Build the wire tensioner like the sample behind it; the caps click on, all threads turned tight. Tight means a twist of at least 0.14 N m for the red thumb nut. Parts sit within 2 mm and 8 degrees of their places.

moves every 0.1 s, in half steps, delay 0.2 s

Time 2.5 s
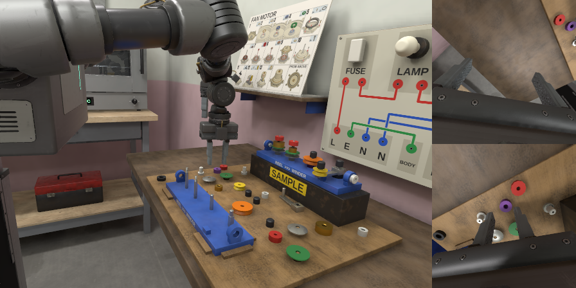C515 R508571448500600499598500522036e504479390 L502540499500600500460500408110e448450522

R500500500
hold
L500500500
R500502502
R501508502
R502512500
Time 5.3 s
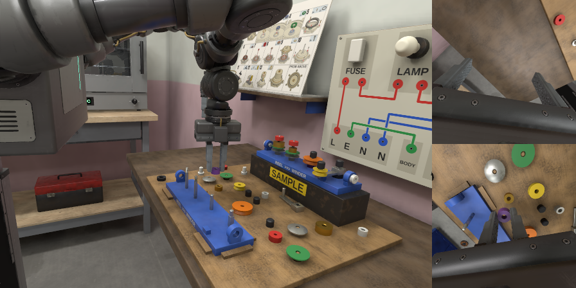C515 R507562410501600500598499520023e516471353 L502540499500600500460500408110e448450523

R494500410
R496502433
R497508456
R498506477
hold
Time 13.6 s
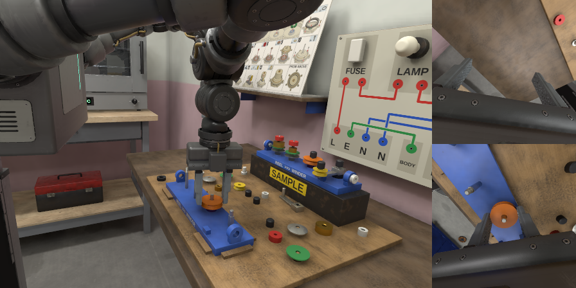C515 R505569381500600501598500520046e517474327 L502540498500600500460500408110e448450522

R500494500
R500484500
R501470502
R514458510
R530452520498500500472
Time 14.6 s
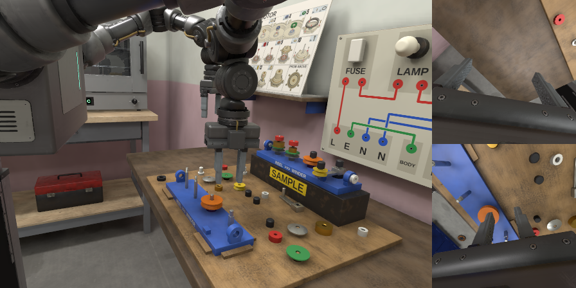C515 R517560388500600500598500520029e516468332 L502540498500600500460500408110e448450522

R550540531
R532534521
R518524511
R507514504
hold
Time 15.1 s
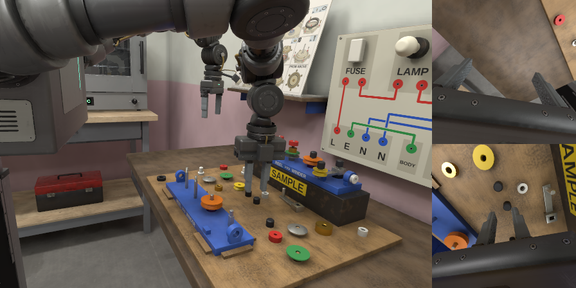C515 R532569398500600500598501520028e518475344 L502540499500600500460500408110e448450522

R500500500
hold
R500502500
R500508500
R500514500
R500518500
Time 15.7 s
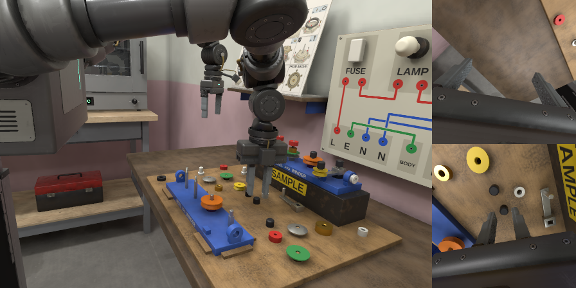C515 R533571399500600500598500520028e518476345 L502540498500600500460500408110e448450522

R500518500
R500512500
R500506500502500500472
R500504500
R500504500
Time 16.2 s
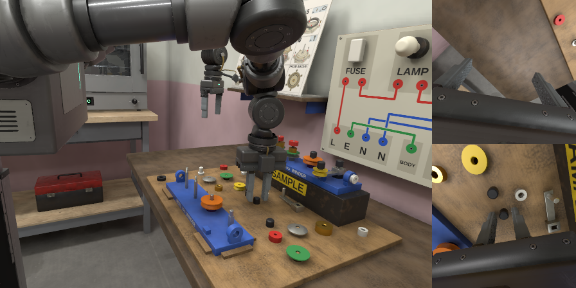C515 R533575399500600500598500520028e519479346 L502540498500600500460500408110e448450523

hold
hold
hold
R499500498
R495492497
R489480493
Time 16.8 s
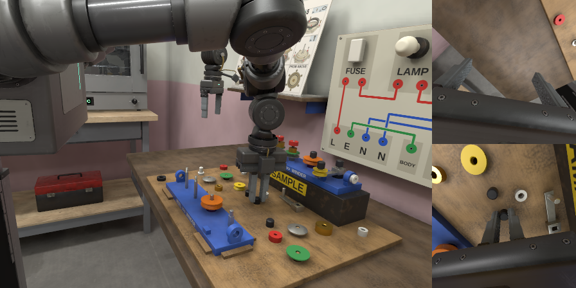C515 R533576399500600501598500520016e519480345 L502540498500600500460500408110e448450523

R475468485
R459462475
R445458465
R436456459
R431460455
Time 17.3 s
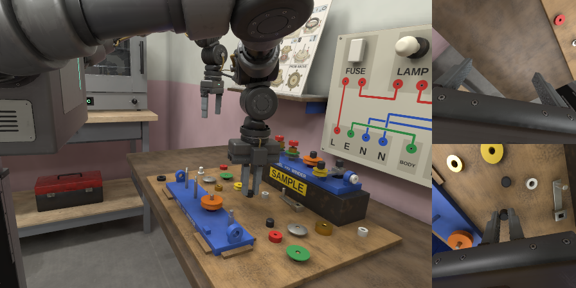C515 R527569395500600501598500520016e518475340 L502540499500600500460500408110e448450522

R429466455e488470460
R434478458e488474466
R445492465e492486475
R464506478e499504487
R482512489
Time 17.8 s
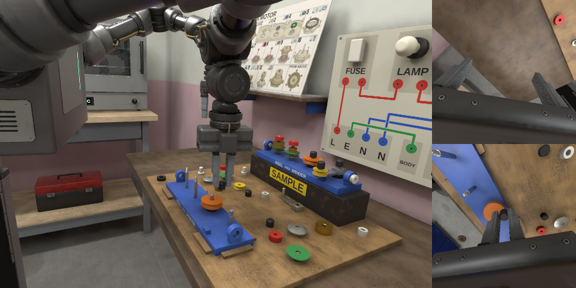C515 R509560383501600501598499520016e515467328 L502540498500600500460500408110e448450523

R493512496
hold
R500500500
hold
hold
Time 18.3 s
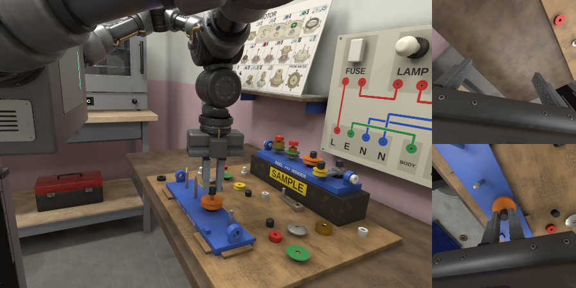C515 R505562381500600501598500520016e515469326 L502540498500600500460500408110e448450523

R500506500
R500512500
R500512500
R500512500
R500512500
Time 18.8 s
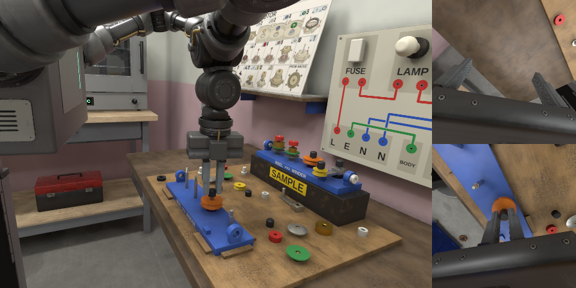C515 R505564381500600501598500520016e516470326 L502540498500600500460500408110e448450523

R500510500
R500514500
R500518500
hold
hold
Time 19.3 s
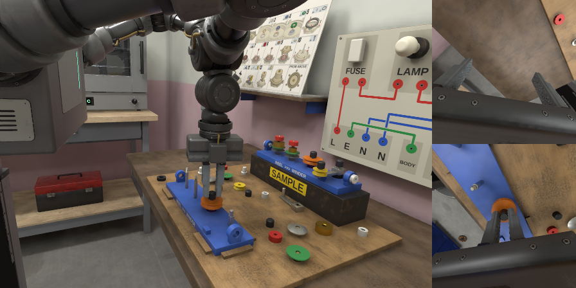C515 R505565381500600500598500520016e516471327 L502540498500600500460500408110e448450523

R500510498
R500504498500500500510
R500504500500500500509
hold
hold
R498496500
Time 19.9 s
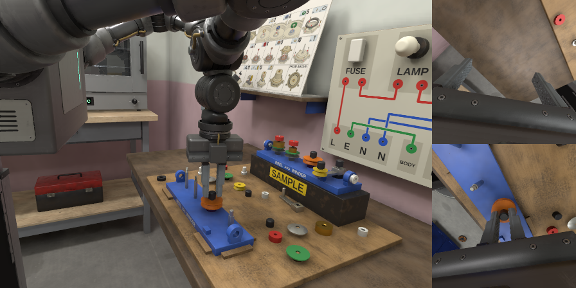C515 R505565381500600501598500520025e516471327 L502540499500600500460500408110e448450523

R498484500
R502468500500500500504
R513452507
R524444519
R548464537
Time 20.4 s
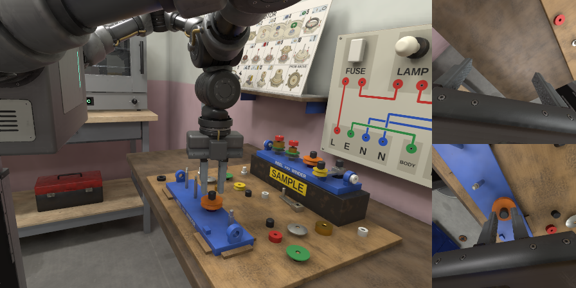C515 R505562381500600501598500520028e515469326 L502540498500600500460500408110e448450523

R571492555e504494550
R580520560
R580534560
R576546557
R571550553
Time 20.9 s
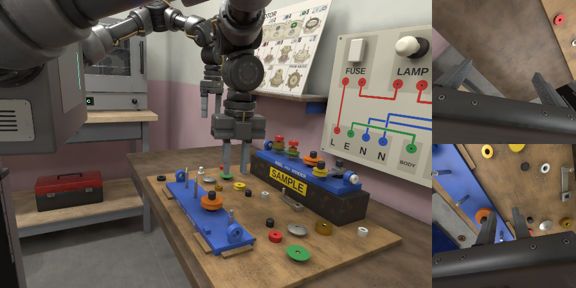C515 R520556392500600500598500520029e515465335 L502540498500600500460500408110e448450523

R560550546
R550544540
R535536525
R521526514
R509514506
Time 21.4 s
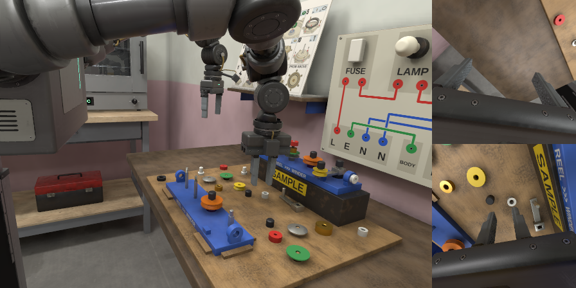C515 R537568406499600500598500520029e517476352 L502540498500600500460500408110e448450523

hold
R500500500
hold
R500502500
R498508500
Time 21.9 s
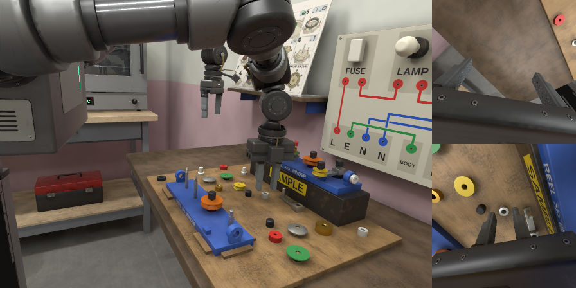C515 R540572408500600501598500520029e517478355 L502540498500600500460500408110e448450523

R498514500
R500514500498500500500
R500514500
R500512500
R500508498500500500471
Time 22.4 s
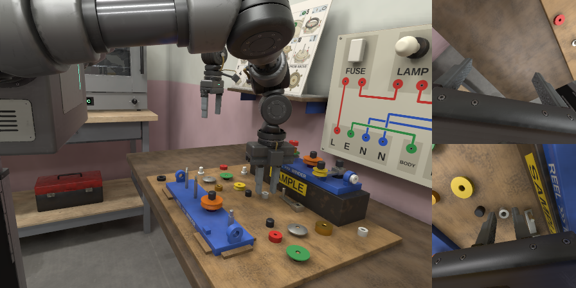C515 R540574408500600500598500520029e517480356 L502540498500600500460500408110e448450523

R500504498
hold
hold
hold
R500500500
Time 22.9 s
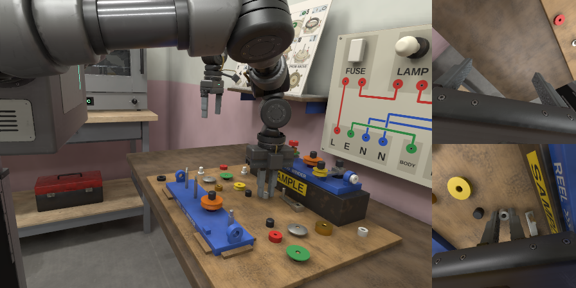C515 R540576407500600500598500520017e518481356 L502540498500600500460500408110e448450523

R498498500
R496486501
R490472499
R469458500
R446452501
R426452500
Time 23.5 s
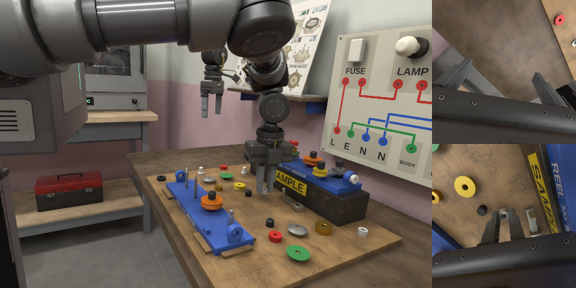C515 R538572407500600500598500520017e517479355 L502540498500600500460500408110e448450523

R410456498e493460480
R402462498
R397468498
R397474500
R399478501
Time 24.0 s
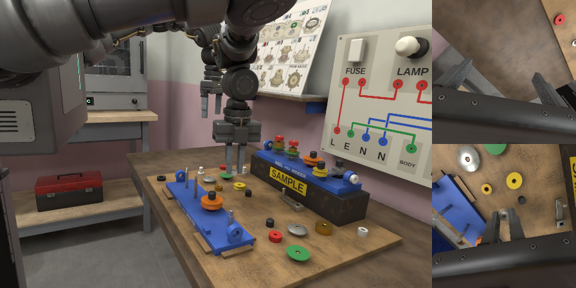C515 R516560407501600500598499520017e516469351 L502540498500600500460500408110e448450522

R409484500e486464523
R422492499e483462527
R442500500e488478524
R463504501e496498516
R484504500e500504506
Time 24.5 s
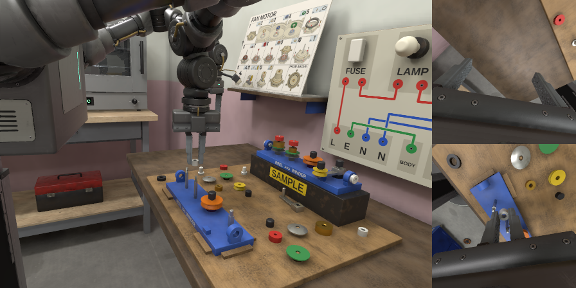C515 R492556407501600500598499520017e513462355 L502540498500600500460500408110e448450522

Re502502500
hold
hold
R498506500
R500512500
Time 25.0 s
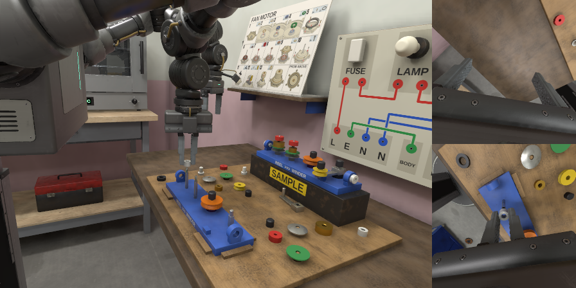C515 R489557407500600500598500520017e512461357 L502540498500600500460500408110e448450522

R500520500
R500526500
R500532500
R500536500
R500536500
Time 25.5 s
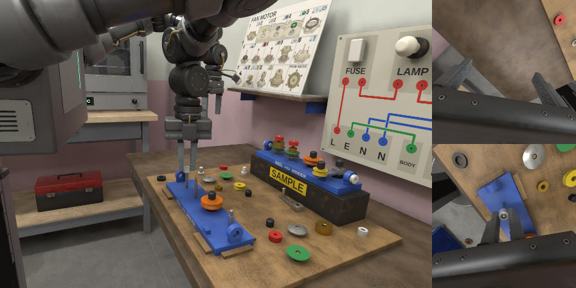C515 R489561407500600500598500520017e513465358 L502540498500600500460500408110e448450523

R500534500
R500528500
R498522500
R500514500
R500508500
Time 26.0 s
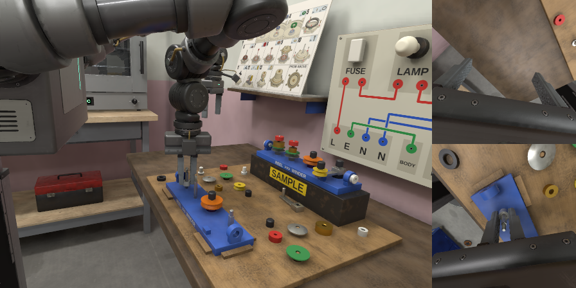C515 R489571407500600500598500520017e515472360 L502540498500600500460500408110e448450523

R500504500
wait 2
R500500500500500500510
R500498500500500500509
hold
R500496500
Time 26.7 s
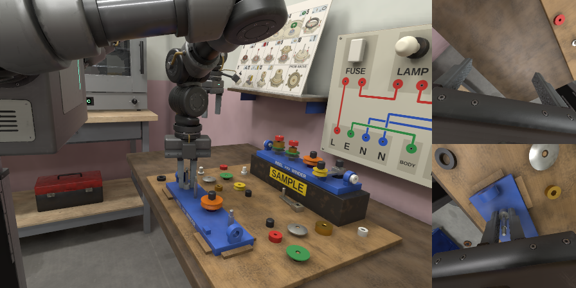C515 R489572407500600500598500520017e515474361 L502540498500600500460500408110e448450523

R498484500
R500470500500502500525
R501452502502508500500
R503434505502512500500e485444486
R511424515500516500500
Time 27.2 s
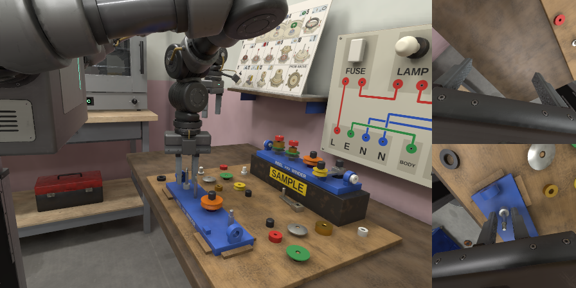C515 R489570407500600500598500520026e515472360 L502540498500600500460500408110e448450523

R519426532498520500500
R532466552500524502500
R541514564500526502500
R544550563500524500500
R538564553500522498500
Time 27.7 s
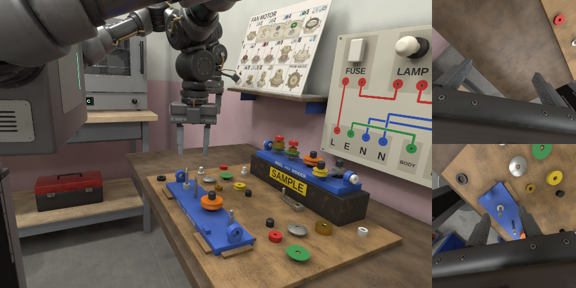C515 R493552414500600500600500503051e511460360 L502539498500600500460500408110e448450522

R527566540500518498500
R519558530500514498500
R513546520500510498500
R509532513
R503516505
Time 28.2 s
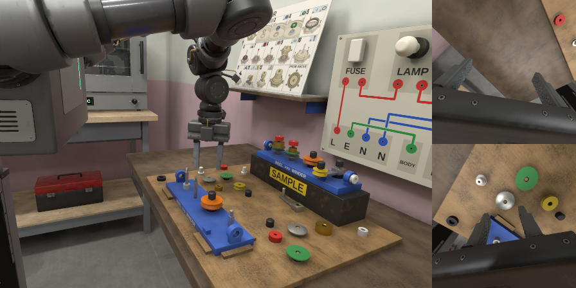C515 R502567427500600500599500484051e511473372 L502540498500600500460500408110e448450522

R500504500
hold
hold
R500506500
R500510500500502502500
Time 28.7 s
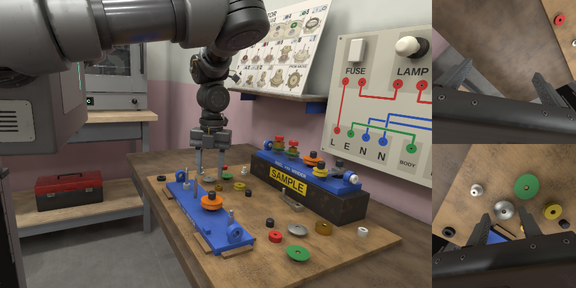C515 R503572429500600500598500482051e511476374 L502540498500600500460500408110e448450522

R500514500
R498516500500500500500
R498514500
R500510500500500500460
R500506500500500500460
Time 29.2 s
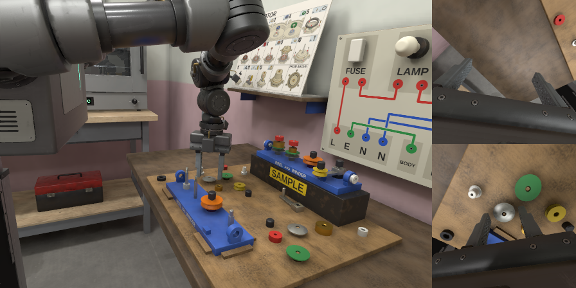C515 R503574429499600500598501481051e512478375 L502540498500600500460500408110e448450522

R500504500500500500460
R500502498500500500461
hold
hold
R500500500
R500490500
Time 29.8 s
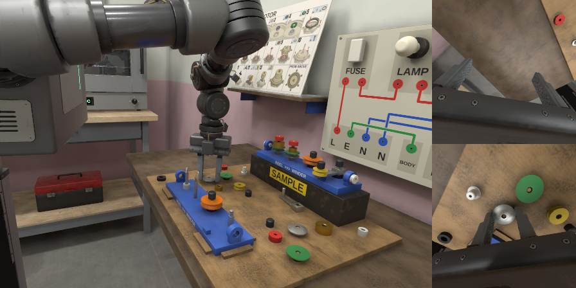C515 R503576429500600500598500482039e512479375 L502540498500600500460500408110e448450522

R499474498
R496456493
R490444483e497452481
R478438465
R465438450
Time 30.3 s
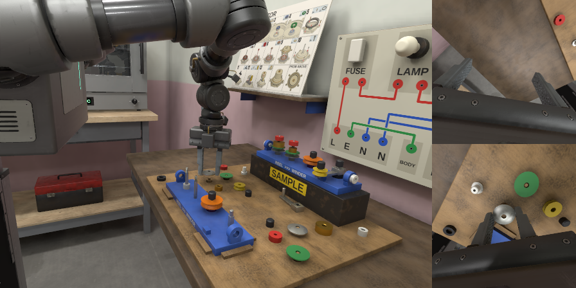C515 R502569428500600500598500481039e512476373 L502540499500600500460500408110e448450522

R460448438
R457462435
R460480440
R467498450
R479510468
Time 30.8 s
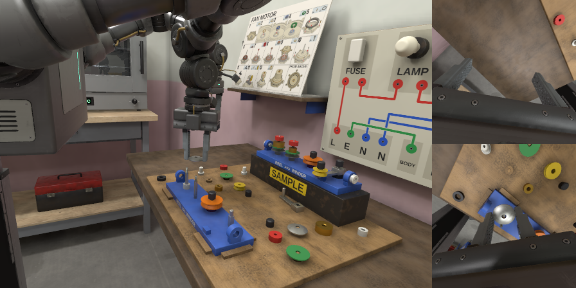C515 R493556413500600500598500482039e512464361 L502540498500600500460500408110e448450523

R489518485
R495514495
hold
hold
hold
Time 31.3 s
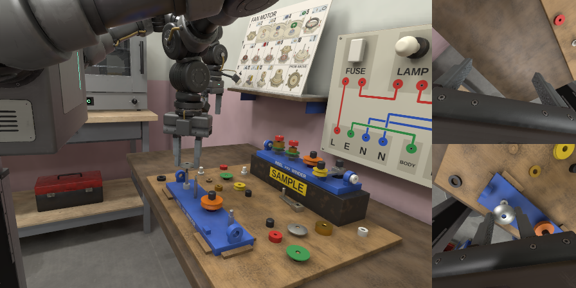C515 R489559407500600500598500482039e514465357 L502540498500600500460500408110e448450523

R500506500
R500512500
R500520500
R500528500
R500534500
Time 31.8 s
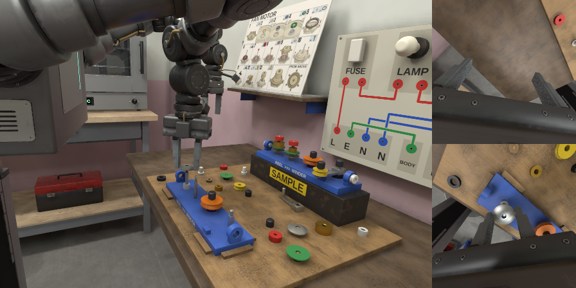C515 R489560407500600500598500482039e514466357 L502540498500600500460500408110e448450523

R500534500
R500530500
R500526500e503514505
R500518500
R500510500500500498500
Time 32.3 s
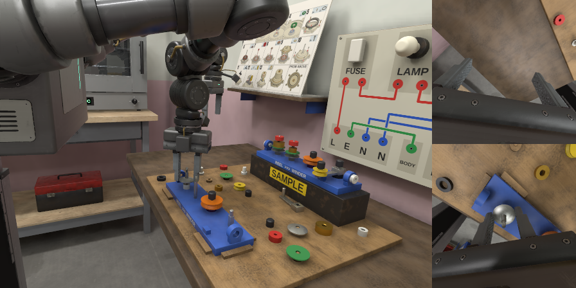C515 R489568407500600500598500482039e515473359 L502540498500600500460500408110e448450523

hold
hold
R500500500500500500513
hold
R500498500
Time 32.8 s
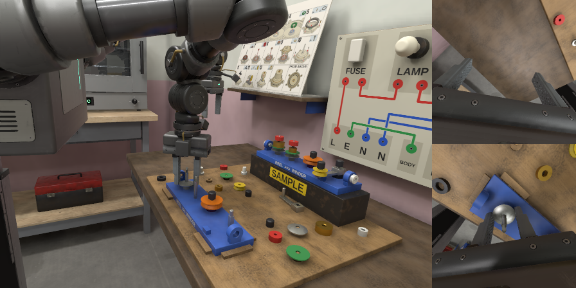C515 R489571407500600500598500482039e516474360 L502540498500600500460500408110e448450522

R500494500
R500482500
R503468503
R516456517
R534452536
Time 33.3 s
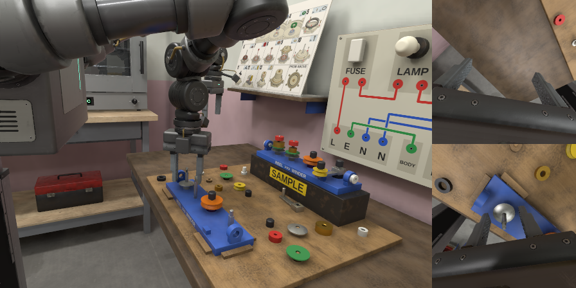C515 R489568407500600500598500482052e515473360 L502540498500600500460500408110e448450522

R552472557
R567496571
R572518574
R572532572
R562538563
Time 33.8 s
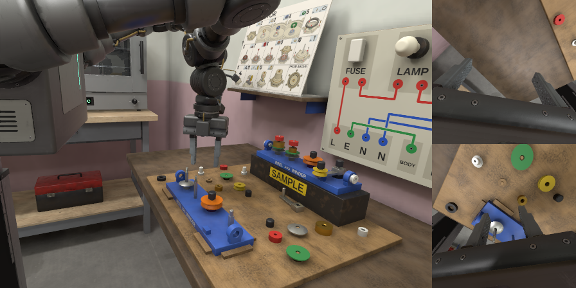C515 R500561419500600500598500482052e513468364 L502540498500600500460500408110e448450522

R551538552
R534532536
R520526520
R508516508
hold
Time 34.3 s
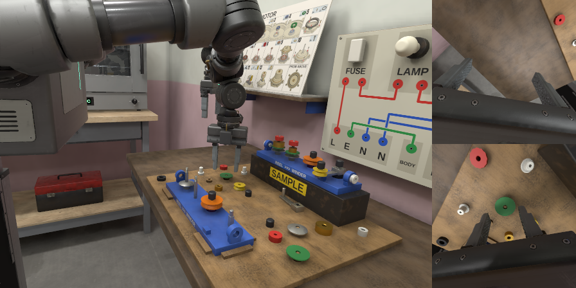C515 R515570435500600500598500482052e510476378 L502540499500600500460500408110e448450522

hold
hold
R500504500
R500510500
R500512500
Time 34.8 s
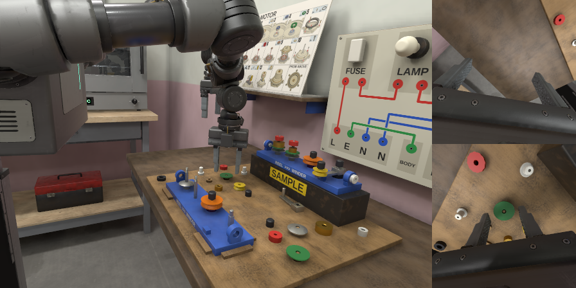C515 R516572435500600500598500482052e510478379 L502540498500600500460500408110e448450522

R500512500
R498510500
R498506500500500500460
R500504498500500500460
R500504498500500500460
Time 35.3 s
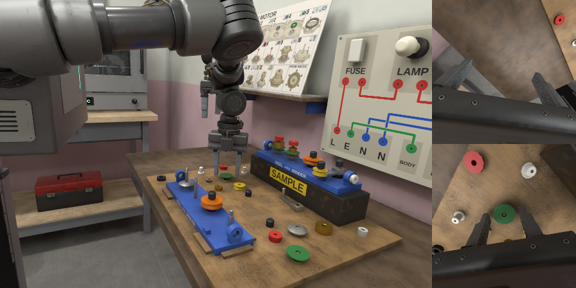C515 R516575435500600500598500482052e510480379 L502540498500600500460500408110e448450522

R500502498500500500490
R500502500500500502490
R500502500500500502490
R500500500500500500500
R499488498e499484498
